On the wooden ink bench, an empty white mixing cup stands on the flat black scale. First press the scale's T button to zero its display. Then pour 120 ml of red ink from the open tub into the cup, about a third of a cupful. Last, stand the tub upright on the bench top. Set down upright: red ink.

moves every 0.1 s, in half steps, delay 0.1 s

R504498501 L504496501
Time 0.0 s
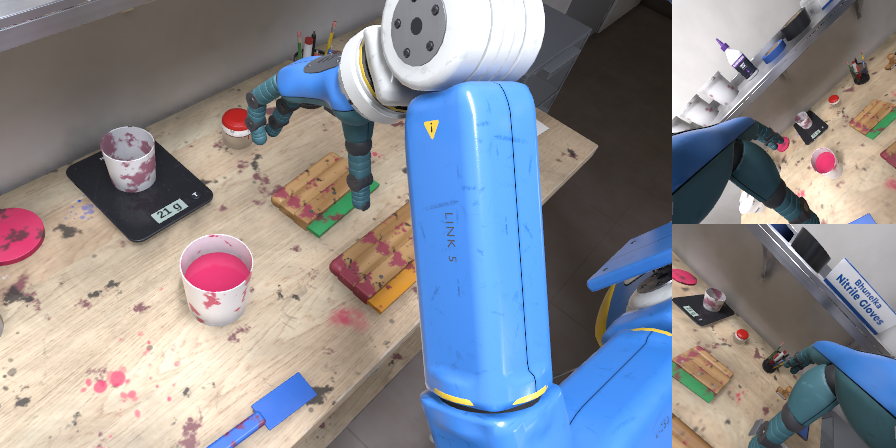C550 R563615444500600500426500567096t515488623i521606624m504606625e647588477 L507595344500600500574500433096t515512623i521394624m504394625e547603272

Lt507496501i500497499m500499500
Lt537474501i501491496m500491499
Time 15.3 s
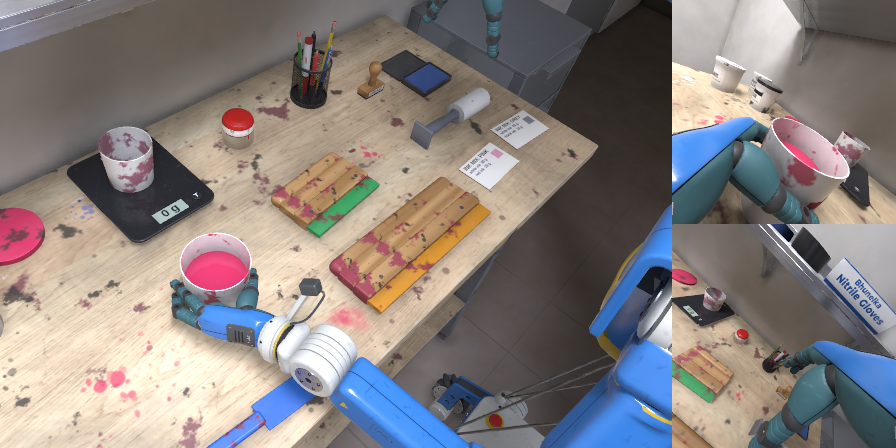C550 R563615444500600500426500567096t515488623i521606624m504606625e646588477 L479688370468534589594500534095t515512623i521398625m504406626e588689295

hold
L502500502500500498500
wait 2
L500488500
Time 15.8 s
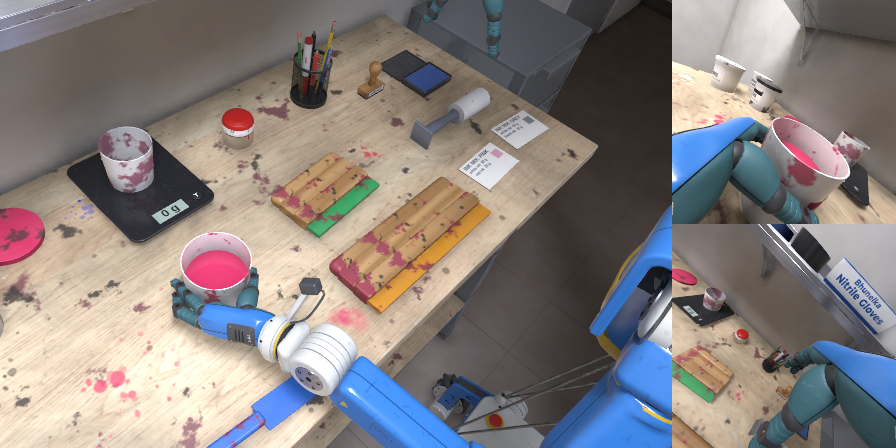C550 R563615444500600500426500567096t515488623i521606624m504606625e646588477 L479688370468534589594500534095t515512623i522398625m504406626e588689295

L498474502
L491452503
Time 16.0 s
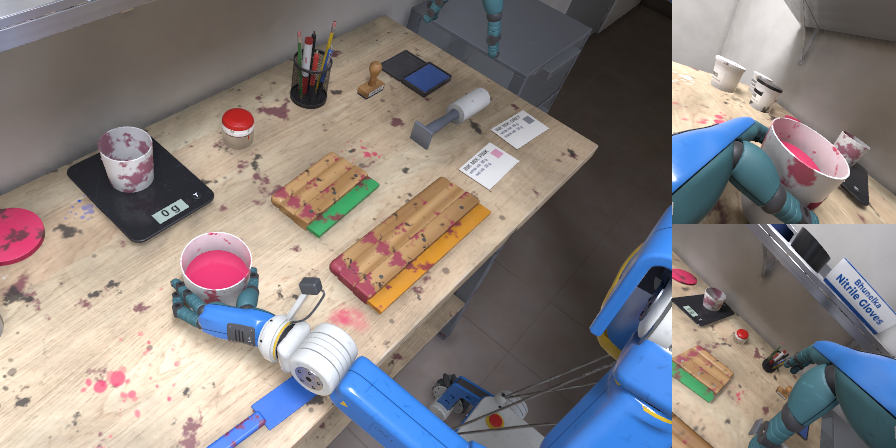C550 R563615444500600500426500567096t515488623i521606624m504606625e646588477 L479688370468534589594500534095t514512623i521398625m504406626e588689295

L487434506
L478422512500496502500t505476504i499515503m501510499
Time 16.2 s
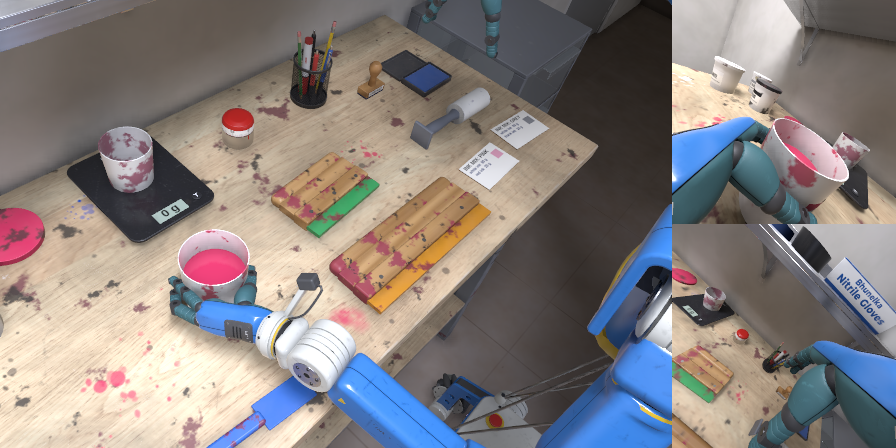C550 R562616444500600500426500567096t515488623i521606624m504606625e646588477 L478685371468534588594499534094t513511623i521398625m504406626e586688295

L464418520500492502500
L448422530500486500500
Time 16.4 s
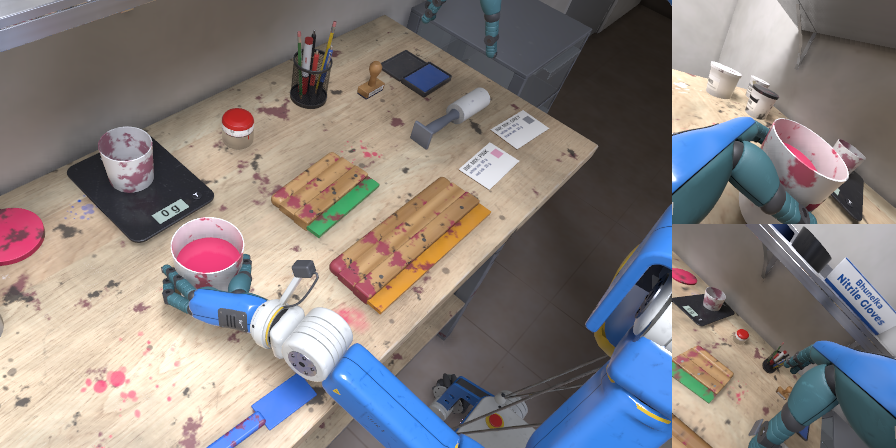C550 R563615444500600500426500567096t515488623i521606624m504606625e647587477 L474676372467534588593500535094t513511623i521399626m504406626e580688300

L437434538500482500500
L431444545498480502500e434484586
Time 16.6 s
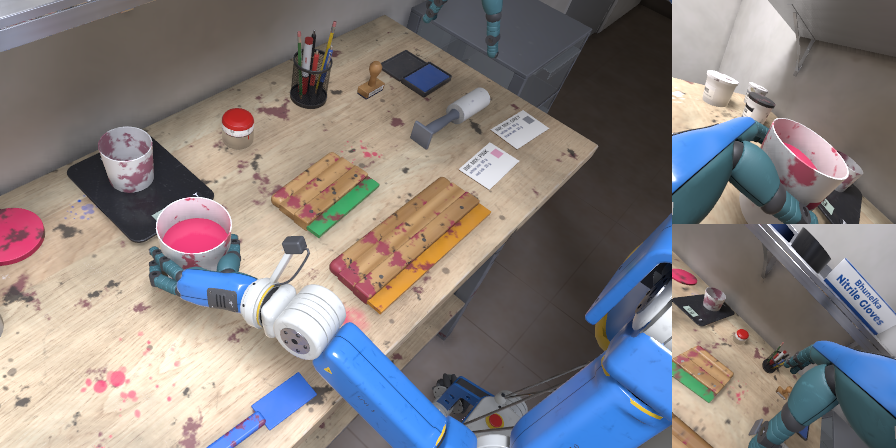C550 R563615444500600500426500567096t515488623i521606624m504606625e647587477 L470671374464534587592499539093t514511623i520400626m504405626e577687303

L431452549493480503500
L430460553485480504500
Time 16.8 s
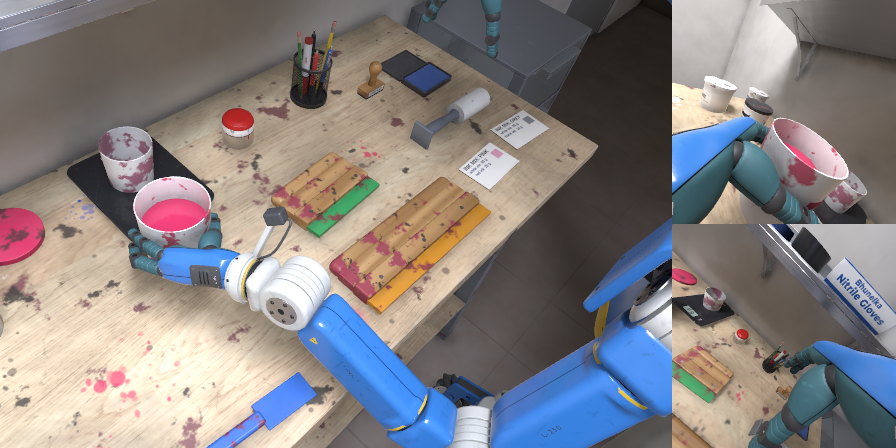C550 R563616444500600500426500567096t515488623i521606624m504606625e647588477 L462666378458534584589500545093t514511623i520400626m504405626e571686312

L431466557479480502500
L439472560473482503500
